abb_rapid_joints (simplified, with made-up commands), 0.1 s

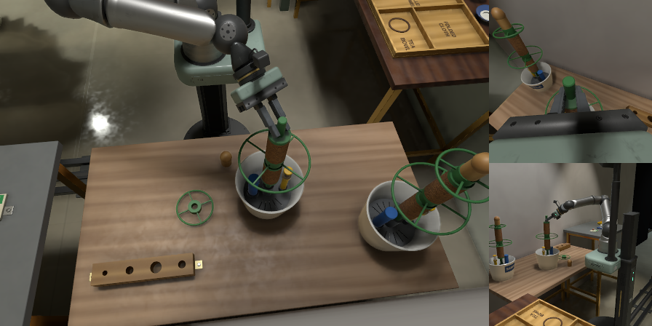R joints 59 61 107 130 74 -48 64, 533 170 422, 71 43 -56, 52 -86 0, 18. Torso joints 595. Camera 891 48 980, -45 6 -89, 10 99 1
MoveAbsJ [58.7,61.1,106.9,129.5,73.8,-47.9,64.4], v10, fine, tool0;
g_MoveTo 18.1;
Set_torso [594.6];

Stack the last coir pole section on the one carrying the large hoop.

MoveAbsJ [58.0,62.3,105.1,130.3,70.7,-47.6,66.4], v80, fine, tool0;
g_MoveTo 0.3;
